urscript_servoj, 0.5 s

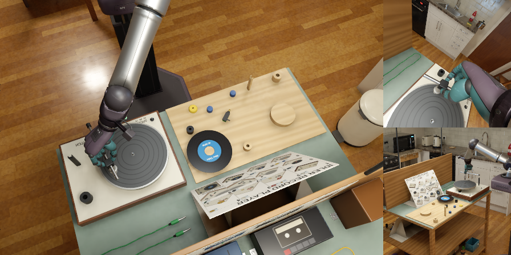R joints -15 66 -48 81 25 21 59, 666 -224 233, 22 3 -98, 24 -97 2, 9, tips 15 30 124, 15 63 125, 7 45 62, -10 43 56, -22 42 51. Torso joints 908. Base. Camera 1055 -77 1161, -40 13 -91, 33 94 0
servoj([-0.2686, 1.1468, -0.8409, 1.4083, 0.4396, 0.3684, 1.0211])
rq_move(231)
set_thumb([0.015, 0.030, 0.124])
set_index([0.015, 0.063, 0.125])
set_middle([0.007, 0.045, 0.062])
set_ring([-0.010, 0.043, 0.056])
set_little([-0.022, 0.042, 0.051])
set_torso([0.908])
set_base([0.000, 0.000, 0.0000])

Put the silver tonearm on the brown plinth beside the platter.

servoj([-0.0187, 1.3487, -0.8960, 1.0138, 0.4551, 0.5656, 1.1407])
rq_move(255)
set_thumb([0.017, 0.049, 0.118])
set_index([0.018, 0.045, 0.119])
set_little([-0.021, 0.041, 0.051])
set_base([0.000, 0.000, 0.0002])
